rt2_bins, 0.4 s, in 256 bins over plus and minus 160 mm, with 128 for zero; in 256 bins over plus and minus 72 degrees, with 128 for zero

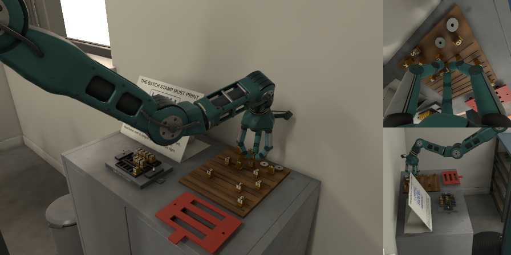R 659 12 973, 0 0 -100, -80 -59 0, 14, tips 0 -16 153, 11 6 151, -15 9 152. Base. Camera 89 -520 1426, 49 76 -43, 84 -54 0

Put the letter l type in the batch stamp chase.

0 69 172 136 130 126 133 254 128 128 128 127 128 128 129 127 128 128 128 128
